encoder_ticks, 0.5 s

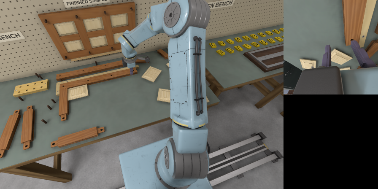R joints 18 40 32 101 -43 56 -75, 575 38 74, -1 -1 -100, 100 -4 -1, 48. Torso joints 506. Base. Camera 10 162 634, 56 -19 -80, -31 -95 0
2251,2498,2417,3198,1562,2685,1196,48,506,0,0,2048

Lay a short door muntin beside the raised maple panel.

2264,2640,2356,2906,1551,2832,1103,48,506,0,0,2048
